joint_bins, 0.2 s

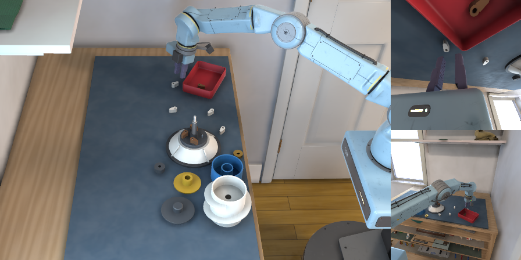R joints 39 71 22 40 -36 80 -88, 686 -361 75, 12 9 -99, -62 79 0, 21. Torso joints 529. Base. Camera 732 1052 1158, -5 -72 -69, -100 4 4

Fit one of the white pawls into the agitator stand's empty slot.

127 139 130 112 136 125 141 74 128 128 128 128
